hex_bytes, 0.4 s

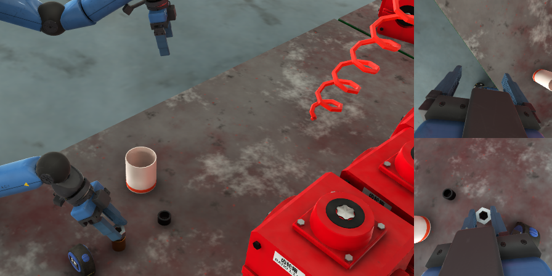R -144 1069 860, 63 77 -12, -18 0 -98, 34. L -61 897 1444, 22 98 -1, -4 0 -100, 94. Camera 1139, 5 66 75, 100 -7 0

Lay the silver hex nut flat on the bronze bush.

7D680283F8048168047708007FF800800800800000
